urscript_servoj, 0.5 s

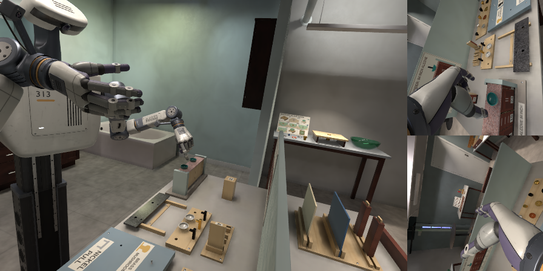R joints 53 18 -27 137 27 -89 146, 498 -18 566, 44 89 12, 83 -35 -43, 96, tips 15 -12 123, 21 106 124, 4 106 125, -13 107 122, -28 104 102. L joints -48 25 74 128 85 -83 -63, 211 522 213, 16 25 -96, -85 53 0, 57, tips 15 3 124, 15 -96 125, 6 -44 74, -10 -40 66, -21 -39 59. Torso joints 803. Base. Camera 878 -285 579, -55 80 -24, 80 59 11
servoj([0.9308, 0.3063, -0.4777, 2.3974, 0.4779, -1.5562, 2.5416]) # right
rq_move(0) # right
set_thumb([0.015, -0.012, 0.123]) # right
set_index([0.021, 0.106, 0.124]) # right
set_middle([0.004, 0.106, 0.125]) # right
set_ring([-0.013, 0.107, 0.122]) # right
set_little([-0.028, 0.104, 0.102]) # right
servoj([-0.8351, 0.4304, 1.2899, 2.2276, 1.4879, -1.4428, -1.0910]) # left
rq_move(103) # left
set_thumb([0.015, 0.003, 0.124]) # left
set_index([0.015, -0.096, 0.125]) # left
set_middle([0.006, -0.044, 0.074]) # left
set_ring([-0.010, -0.040, 0.066]) # left
set_little([-0.021, -0.039, 0.059]) # left
set_torso([0.803])
set_base([0.000, 0.000, 0.0000])

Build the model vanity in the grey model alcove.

servoj([-0.7144, 0.4281, 0.9614, 2.2868, 1.2846, -1.2488, -1.2840]) # left
rq_move(190) # left
set_thumb([0.015, -0.020, 0.124]) # left
set_index([0.015, -0.071, 0.125]) # left
set_little([-0.021, -0.040, 0.059]) # left
set_base([0.000, 0.000, -0.0001])
